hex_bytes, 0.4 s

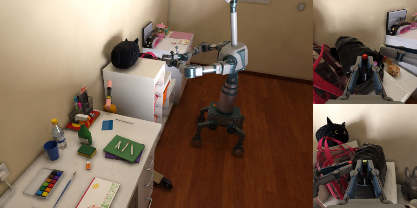R 114 921 2148, -98 -10 -17, -19 22 96, 14. L 90 928 2076, -70 12 70, 71 21 68, 14. Base. Camera 1053, 2 58 82, 100 -4 0

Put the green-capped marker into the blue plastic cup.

A6C8027F6800800800E89A627F5806800800800E94800800800
